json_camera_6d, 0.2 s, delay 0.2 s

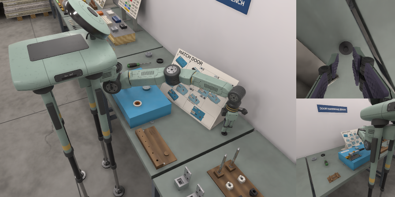R 441 161 1291, 0 74 67, -6 67 -74, 26. Base. Camera 1042, 0 -74 -67
{"arm": {"position": [0.441, 0.161, 1.291], "rotation": [0.998, 0.037, -0.044, -0.057, 0.669, -0.741], "gripper": 0.026}, "base": [0.000, 0.000, 0.000]}

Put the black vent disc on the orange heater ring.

{"arm": {"position": [0.441, 0.169, 1.297], "rotation": [0.998, 0.036, -0.045, -0.057, 0.668, -0.742], "gripper": 0.026}, "base": [0.000, 0.000, 0.000]}
